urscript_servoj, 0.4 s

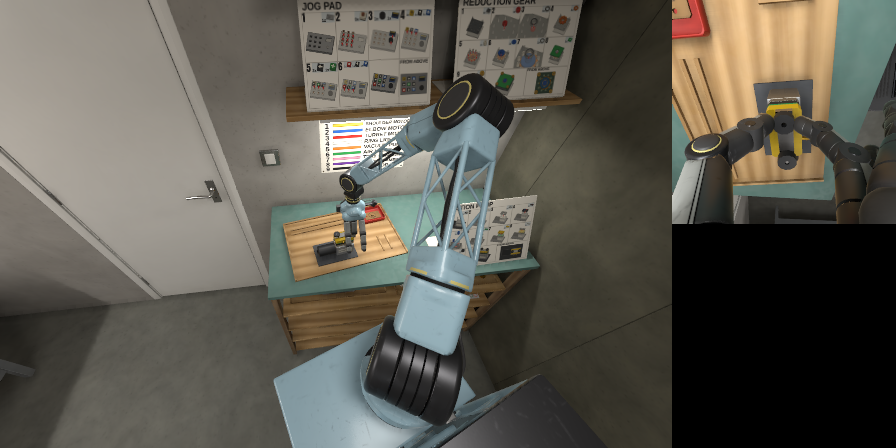R joints 49 56 38 107 -57 38 -139, 653 -217 1032, 0 0 -100, -96 28 0, 21, tips 0 -23 176, 30 114 166, 0 21 178, -30 111 168. Torso joints 768. Camera 11 169 1917, 59 -29 -75, -44 -90 0
servoj([0.8612, 0.9821, 0.6718, 1.8709, -0.9870, 0.6678, -2.4266])
rq_move(220)
set_thumb([0.000, -0.023, 0.176])
set_index([0.030, 0.114, 0.166])
set_middle([0.000, 0.021, 0.178])
set_ring([-0.030, 0.111, 0.168])
set_torso([0.768])

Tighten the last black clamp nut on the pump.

servoj([0.7467, 0.9203, 0.5132, 1.8713, -0.8056, 0.5717, -1.7552])
rq_move(246)
set_thumb([0.000, -0.013, 0.172])
set_index([0.030, 0.101, 0.174])
set_middle([0.000, 0.005, 0.172])
set_ring([-0.030, 0.106, 0.172])
set_torso([0.769])
